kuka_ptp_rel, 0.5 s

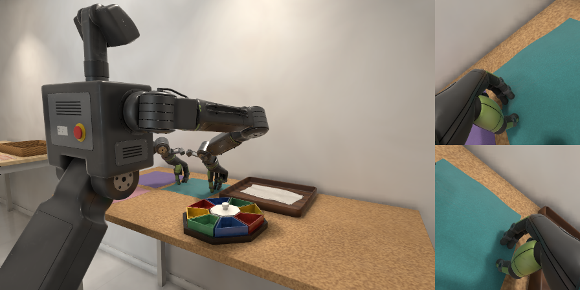R joints 85 28 -115 98 -142 57 -85, 531 -79 16, 2 5 -100, 100 2 2, 25, tips 15 24 125, 24 63 125, 6 64 125, -10 40 66, -22 39 60. L joints 39 28 -50 98 21 -75 50, 538 121 16, 2 -6 -100, -100 1 -2, 25, tips 15 -24 125, 24 -65 125, 6 -63 125, -10 -40 66, -21 -39 59. Torso joints 414. Base. Camera -447 -692 386, 84 52 -14, 52 -85 1

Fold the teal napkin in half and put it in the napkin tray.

R: PTP_REL {A1 0.17, A2 0.15, A3 0.04, A4 0.41, A5 -0.04, A6 0.24, A7 0.11}
R: GRIP(3.1)
R: SET_index({index_x 0.1, index_y -8.9, index_z 0.2})
R: SET_middle({middle_x 0.0, middle_y -7.6, middle_z 0.1})
L: PTP_REL {A1 -0.15, A2 0.05, A3 -0.02, A4 0.38, A5 -0.20, A6 -0.16, A7 0.19}
L: GRIP(15.6)
L: SET_thumb({thumb_x 0.1, thumb_y 1.1, thumb_z 0.5})
L: SET_index({index_x 0.0, index_y 7.6, index_z 0.1})
L: SET_middle({middle_x 0.1, middle_y 7.5, middle_z -0.6})
